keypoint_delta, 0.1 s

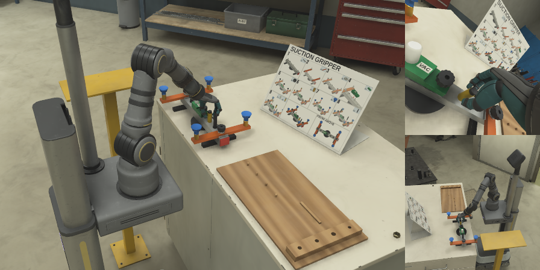R 33 905 1429, 1 100 2, 97 -2 24, 22, tips 12 22 105, 20 57 105, 6 56 105. Base. Camera 1885, 0 57 82, 100 -1 0

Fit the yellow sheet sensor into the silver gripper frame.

R502469499496501498505501501t500500500i500500500m500500500 B500500500
